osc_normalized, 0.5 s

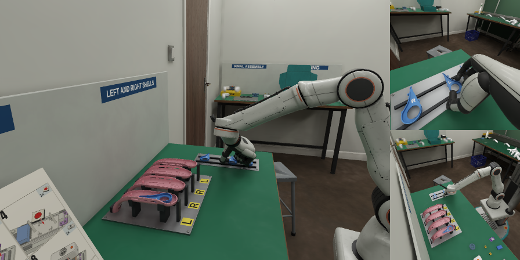R 616 -225 15, 38 -30 -87, -62 -78 0, 20, tips 24 36 155, 24 95 157, 9 61 96, -14 57 86, -30 57 77. Base. Camera 320 791 476, 41 -86 -29, -90 -43 1

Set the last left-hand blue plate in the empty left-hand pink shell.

[0.050, 0.104, 0.291, -0.001, 0.003, 0.254, 0.92, 0.000, 0.000, 0.000, 0.000, 0.000, 0.000, 0.000, 0.011, -0.033, -0.005, 0.012, -0.030, -0.004, 0.007, -0.020, 0.000, 0.000, 0.000]
